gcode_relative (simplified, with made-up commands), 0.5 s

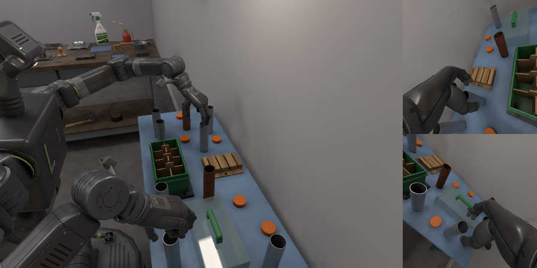R 407 -346 171, 0 0 -100, 98 17 0, 51, tips 15 13 124, 24 80 126, 6 80 125, -10 41 66, -22 39 59. L 580 100 170, 0 -3 -100, -70 72 -2, 51, tips 15 -13 125, 24 -80 125, 6 -80 126, -10 -40 66, -22 -39 60. Base. Camera 398 -667 659, 21 79 -57, 97 -26 0

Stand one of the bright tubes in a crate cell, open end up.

T1 G91 G1 X0.0 Y0.0 Z0.0 A0.0 B0.0 C0.0 S51.9
T2 G91 G1 X34.7 Y15.9 Z-0.6 A0.8 B0.0 C14.1 S51.7
